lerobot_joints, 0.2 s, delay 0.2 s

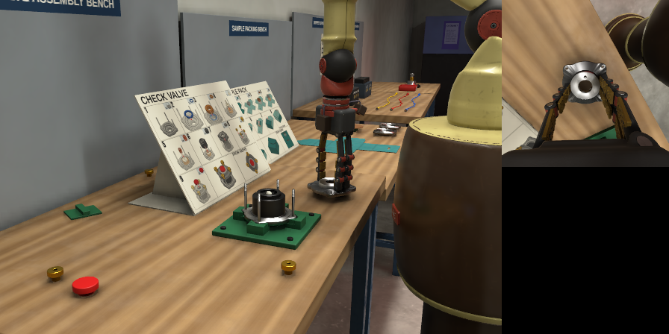R joints 35 39 -3 145 34 -4 -107, 318 -209 49, 1 -5 -100, -62 78 -5, 61. Torso joints 328. Base. Camera 424 966 390, 8 -96 -26, -100 -8 0
{"j1.pos": 34.6, "j2.pos": 38.7, "j3.pos": -3.4, "j4.pos": 145.3, "j5.pos": 34.3, "j6.pos": -3.7, "j7.pos": -107.1, "grip.pos": 46, "t1.pos": 327.9, "forward.pos": 0.0, "left.pos": 0.0, "turn_left.pos": 0.0}

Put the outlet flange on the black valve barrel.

{"j1.pos": 21.1, "j2.pos": 27.1, "j3.pos": -0.4, "j4.pos": 147.6, "j5.pos": 100.4, "j6.pos": -8.8, "j7.pos": -138.7, "grip.pos": 40, "t1.pos": 328.2, "forward.pos": 0.0, "left.pos": 0.0, "turn_left.pos": 0.0}
